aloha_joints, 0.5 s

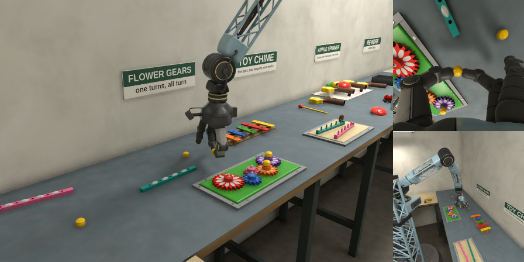R joints 70 56 35 109 118 -34 -86, 517 -435 51, 1 -4 -100, 5 -100 5, 15, tips 0 -22 157, 30 107 170, 0 16 159, -30 107 170. Torso joints 587. Base. Camera 765 534 478, -18 -93 -33, -98 19 0
[1.228, 0.986, 0.617, 1.897, 2.054, -0.600, -1.494, 0.10, 0.000, -0.022, 0.157, 0.030, 0.107, 0.170, 0.000, 0.016, 0.159, -0.030, 0.107, 0.170, 0.587, 0.000, 0.000, 0.000]

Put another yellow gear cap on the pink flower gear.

[1.257, 0.836, 0.617, 2.183, 1.852, -0.476, -1.561, 0.00, 0.000, -0.008, 0.151, 0.030, 0.094, 0.177, 0.000, -0.006, 0.147, -0.030, 0.097, 0.176, 0.587, 0.000, 0.000, 0.000]
